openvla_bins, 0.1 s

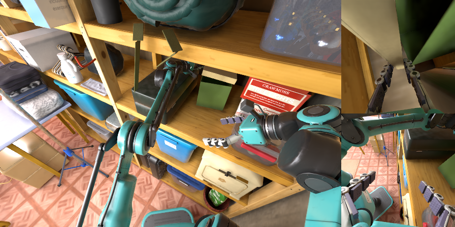R 151 61 476, -60 15 78, 66 -46 59, 116. L 209 -315 829, 82 -32 47, -14 69 71, 30. Camera 619, 0 -69 -73

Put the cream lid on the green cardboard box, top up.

128 128 128 128 128 128 255 127 129 129 128 127 129 47
